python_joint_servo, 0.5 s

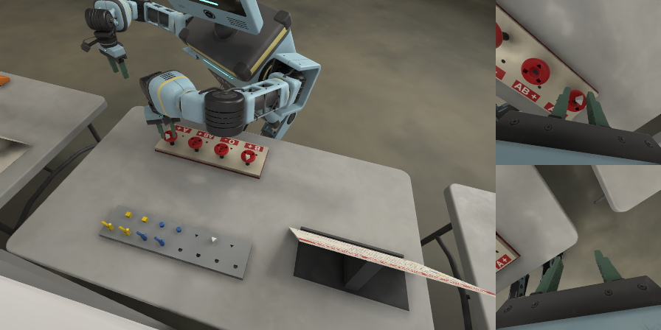R joints 131 80 -84 123 -81 101 -146, 400 -390 183, 0 -1 -100, 16 -99 1, 59. L joints 139 13 -104 106 -78 77 -31, 429 -2 122, 1 1 -100, 85 -52 1, 30. Torso joints 319. Base. Camera 697 654 788, -46 -41 -79, -72 70 6
right.servo_j([2.292, 1.400, -1.469, 2.146, -1.416, 1.770, -2.540])
right.gripper.move(0.059)
left.servo_j([2.426, 0.222, -1.812, 1.858, -1.365, 1.337, -0.540])
left.gripper.move(0.030)
torso.move(0.319)
base.move(0.000, 0.000, 0.000)

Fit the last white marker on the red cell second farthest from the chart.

right.servo_j([2.295, 1.399, -1.467, 2.146, -1.414, 1.773, -2.539])
left.servo_j([2.471, 0.596, -1.844, 1.956, -1.360, 1.404, -0.805])
torso.move(0.318)
